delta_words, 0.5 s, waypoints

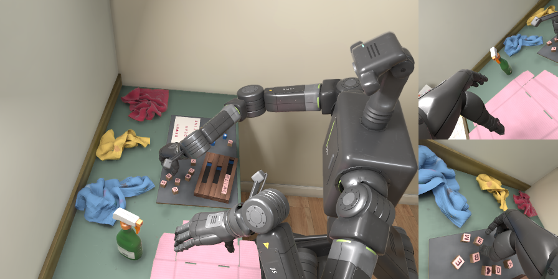R -67 953 809, 0 100 0, -74 0 68, 13, tips 16 27 124, 16 66 125, 6 44 74, -10 40 66, -22 39 59. L 51 738 411, 0 100 0, 98 0 -22, 96, tips 15 12 123, 21 -106 124, 4 -106 125, -13 -107 122, -28 -104 102. Base. Camera 1014, 6 70 71, 100 -8 0

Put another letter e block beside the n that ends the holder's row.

R down 31 close 1t500500500i500500500m500500500r500500500l500500500 L right 0 tipaway 0 B500500500
